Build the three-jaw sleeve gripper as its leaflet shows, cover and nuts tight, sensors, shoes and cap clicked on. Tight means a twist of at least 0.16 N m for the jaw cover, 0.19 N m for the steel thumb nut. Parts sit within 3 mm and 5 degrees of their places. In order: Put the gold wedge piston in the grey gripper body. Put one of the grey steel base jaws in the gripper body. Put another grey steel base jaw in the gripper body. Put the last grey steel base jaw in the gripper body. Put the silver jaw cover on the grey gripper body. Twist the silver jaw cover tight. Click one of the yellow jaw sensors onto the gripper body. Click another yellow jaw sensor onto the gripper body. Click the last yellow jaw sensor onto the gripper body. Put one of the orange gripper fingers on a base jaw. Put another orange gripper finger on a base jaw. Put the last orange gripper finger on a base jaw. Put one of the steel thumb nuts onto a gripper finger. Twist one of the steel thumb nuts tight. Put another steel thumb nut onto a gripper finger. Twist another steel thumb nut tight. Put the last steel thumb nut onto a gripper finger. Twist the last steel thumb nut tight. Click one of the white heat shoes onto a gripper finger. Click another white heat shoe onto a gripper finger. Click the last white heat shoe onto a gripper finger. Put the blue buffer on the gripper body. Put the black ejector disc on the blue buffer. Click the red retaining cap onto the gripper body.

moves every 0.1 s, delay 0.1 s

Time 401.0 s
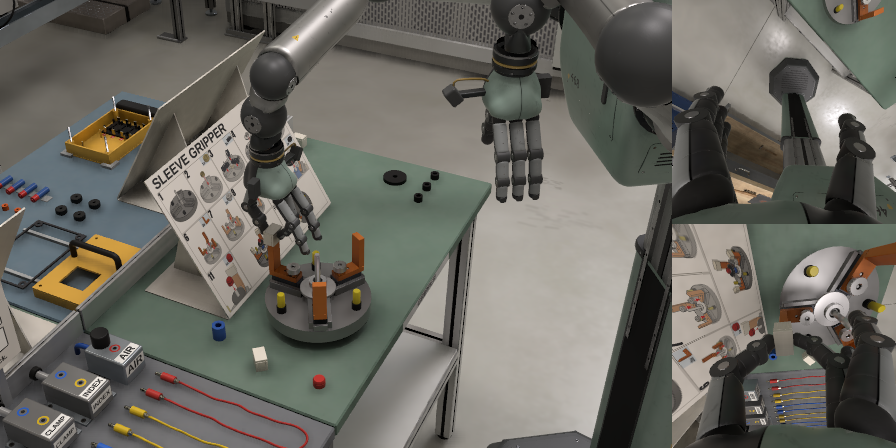C536 R469739573503600499589497454016t500482645i523578645m500516646r477578645e516638622 L556671521500600501486499599126t500576645i523426647m500426647r477426647e574596449

R501508501t500523489i500501500m500466480r500500499
R501507501m500466480r500499500
R501507501i500499500
R501508501
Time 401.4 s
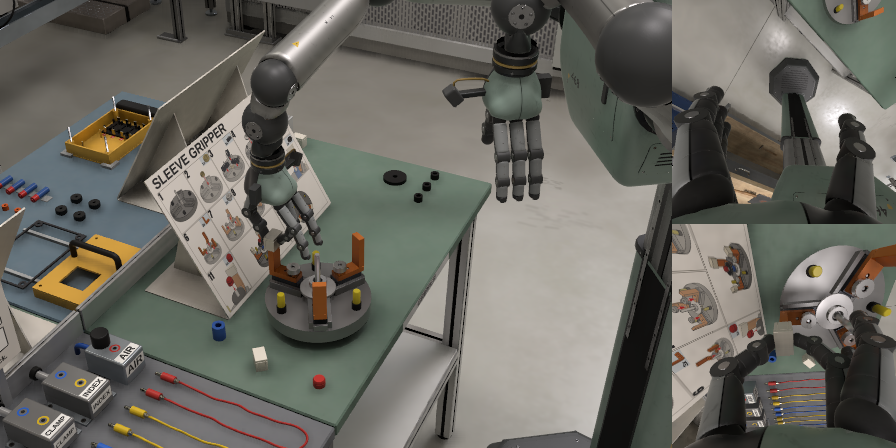C536 R469743573502600499589498455014t500483644i523579645m500515646r477578645e516640622 L556671521500600501486499599126t500576645i523426647m500426647r477426647e574596449

R501508501
R501510502t500523489m500464479
R501510502t500524488m500462477
Rt500526487m500460476
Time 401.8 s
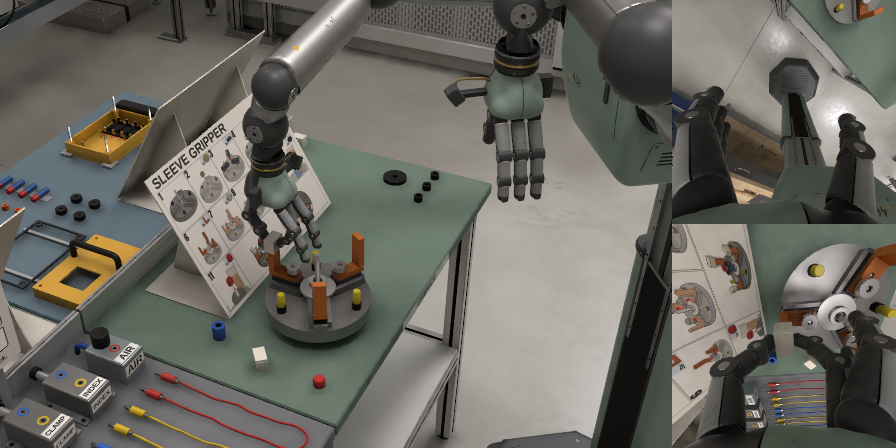C536 R469744573502600499589498455014t500484644i523577645m500516646r477578645e516642621 L556671521500600501486499599126t500576645i523426647m500426647r477426647e574596449

Rt500527486m500459474
R502509502m500458474
R502508502
R502504502t500527485m500458473
R502499502
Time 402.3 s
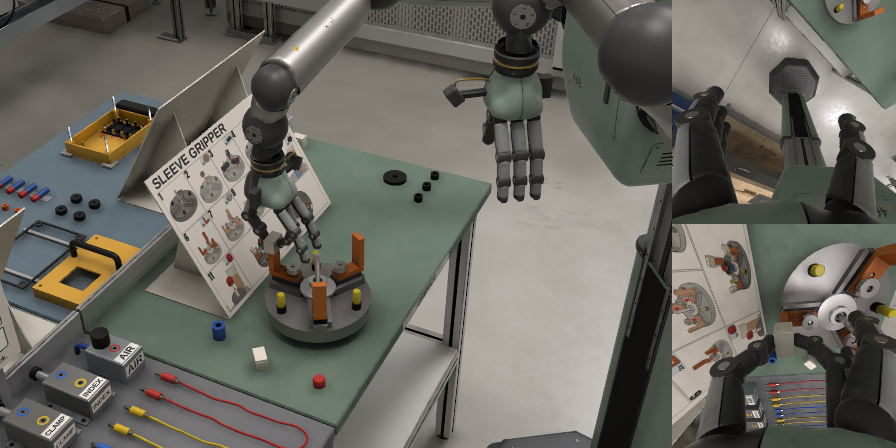C536 R469744573502600499589498455014t500484644i523577645m500516646r477578645e516642621 L556671521500600501486499599126t500576645i523426647m500426647r477426647e574596449

R502497502
R501494501
hold
hold
